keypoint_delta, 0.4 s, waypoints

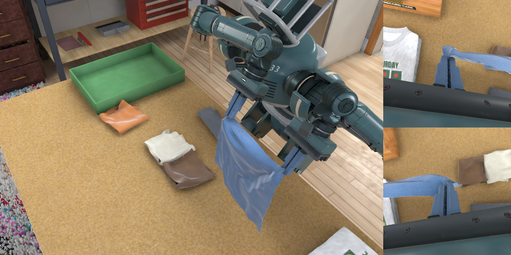R 117 673 771, -41 87 -28, -56 -1 83, 2. L 238 678 569, -44 87 -24, -50 -1 87, 2. Base. Camera 999, 0 69 73, 100 -1 0

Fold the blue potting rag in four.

R524500515504500497499500505 L525500515498500504502500496 B500500500
